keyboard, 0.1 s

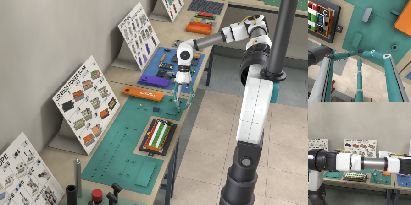R 205 1201 1794, 1 99 -16, 38 14 92, 22, tips 0 -19 199, 15 9 199, -14 8 199. Base. Camera 1227, 3 55 84, 100 -6 0

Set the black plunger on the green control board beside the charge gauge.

> a2 r1 w4 k6 q3 j1 z2
